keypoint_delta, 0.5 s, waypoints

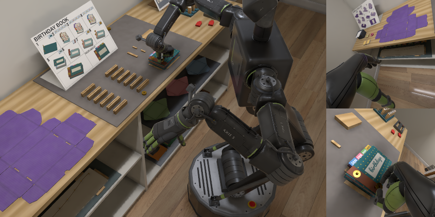R -19 1135 1423, 0 100 0, 50 0 86, 6, tips 17 32 106, 18 61 108, 7 44 67, -10 41 60, -21 40 54. L -8 892 679, 0 100 1, 100 0 4, 96, tips 15 12 123, 21 -106 124, 4 -106 125, -13 -107 122, -28 -104 102. Base. Camera 1990, -1 73 69, 100 2 0

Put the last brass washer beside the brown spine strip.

R500507501502499503498499495t500501499i500497498m500500500r500500500l501500500 L500500500500500500500500500 B500500500
